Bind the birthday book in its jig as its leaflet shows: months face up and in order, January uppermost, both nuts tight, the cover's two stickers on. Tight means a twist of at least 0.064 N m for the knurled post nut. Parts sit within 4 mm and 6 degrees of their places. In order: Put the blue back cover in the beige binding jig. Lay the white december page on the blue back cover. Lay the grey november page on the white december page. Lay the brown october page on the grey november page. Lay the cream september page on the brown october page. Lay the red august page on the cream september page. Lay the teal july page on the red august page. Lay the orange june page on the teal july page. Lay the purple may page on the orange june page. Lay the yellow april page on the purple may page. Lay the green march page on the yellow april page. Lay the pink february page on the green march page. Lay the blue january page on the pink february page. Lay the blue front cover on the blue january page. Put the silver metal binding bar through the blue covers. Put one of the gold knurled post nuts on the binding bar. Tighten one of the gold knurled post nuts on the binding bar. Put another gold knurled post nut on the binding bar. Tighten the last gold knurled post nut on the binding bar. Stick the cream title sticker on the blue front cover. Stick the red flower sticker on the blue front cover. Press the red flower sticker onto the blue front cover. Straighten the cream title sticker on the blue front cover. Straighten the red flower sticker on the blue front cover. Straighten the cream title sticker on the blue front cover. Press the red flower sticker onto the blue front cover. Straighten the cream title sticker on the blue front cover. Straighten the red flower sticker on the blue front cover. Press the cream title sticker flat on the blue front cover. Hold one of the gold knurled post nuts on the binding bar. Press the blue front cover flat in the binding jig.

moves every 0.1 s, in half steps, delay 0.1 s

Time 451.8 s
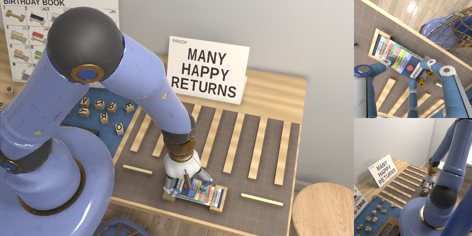C552 R490714362500600500405500530057t500449646i526511647m473515647e465577341

hold
Rm497502501
Rm501500501
Rm504498501
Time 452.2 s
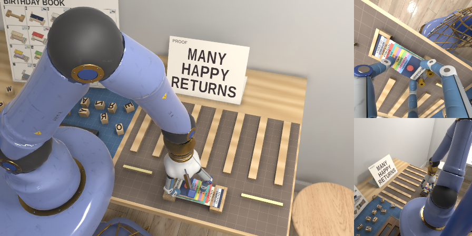C552 R490714362500600500405500530060t500449646i526511647m470517648e465577341

hold
Rm503498501
hold
hold
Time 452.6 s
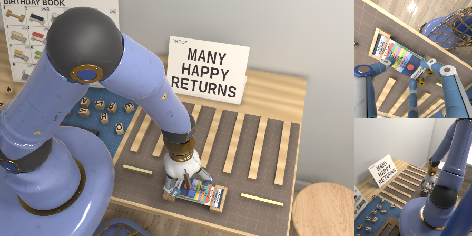C552 R490713363500600500405500530059t500449646i527511647m472516648e464577341

Ri506503500m499500500
Ri507504501m499500500
Ri508505502
Ri508505501
